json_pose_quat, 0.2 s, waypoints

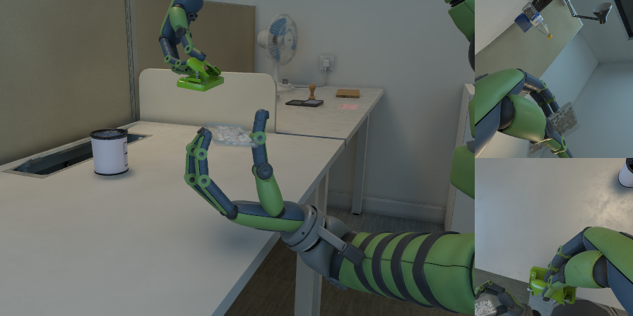R 597 -395 288, -10 85 -51, 47 -42 -78, 2, tips 16 36 146, 23 54 143, 7 51 145. L 630 -145 215, 23 -14 96, -96 15 25, 58, tips 15 -6 147, 23 -79 144, 6 -79 144. Camera 842 361 340, -37 -88 -28, -92 39 0
{"right": {"position": [0.597, -0.395, 0.288], "rotation": [0.487, -0.838, -0.234, -0.079], "gripper": 0.002, "thumb": [0.016, 0.036, 0.146], "index": [0.023, 0.054, 0.143], "middle": [0.007, 0.051, 0.145]}, "left": {"position": [0.630, -0.145, 0.215], "rotation": [0.756, 0.128, 0.042, 0.640], "gripper": 0.058, "thumb": [0.015, -0.006, 0.147], "index": [0.023, -0.079, 0.144], "middle": [0.006, -0.079, 0.144]}}

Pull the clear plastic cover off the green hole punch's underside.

{"right": {"position": [0.587, -0.459, 0.283], "rotation": [0.478, -0.856, -0.156, -0.123], "gripper": 0.000, "thumb": [0.017, 0.065, 0.141], "index": [0.021, 0.043, 0.139], "middle": [0.005, 0.035, 0.136]}, "left": {"position": [0.630, -0.145, 0.216], "rotation": [0.753, 0.154, 0.050, 0.638], "gripper": 0.044, "thumb": [0.016, -0.023, 0.148], "index": [0.022, -0.061, 0.140], "middle": [0.006, -0.067, 0.141]}}
